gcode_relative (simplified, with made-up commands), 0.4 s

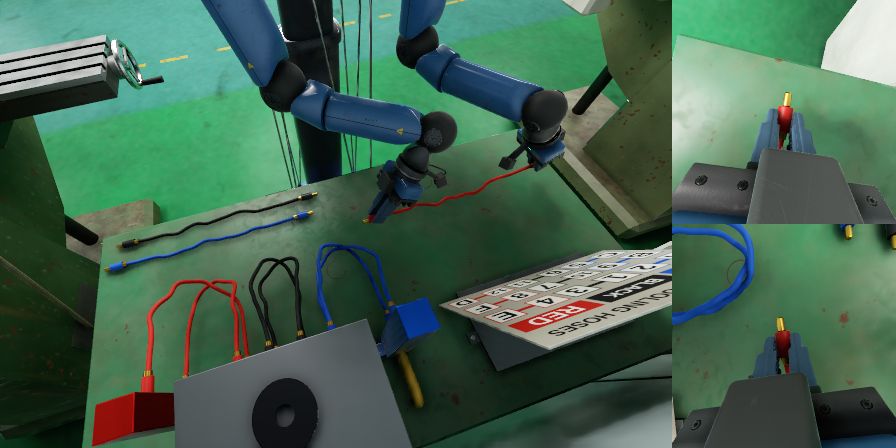R 395 17 69, 13 -49 -86, -99 -5 -12, 15. L 374 461 66, -3 50 -87, 100 5 0, 16. Base. Camera 723 -162 667, -48 12 -87, 29 96 -4

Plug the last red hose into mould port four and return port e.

T1 G91 G1 X-0.6 Y-0.8 Z-0.1 A0.0 B0.0 C0.0 S0.4
T2 G91 G1 X-0.3 Y-0.2 Z0.2 A0.0 B0.0 C0.0 S0.4
M100 (base) 0.5 0.1 0.0
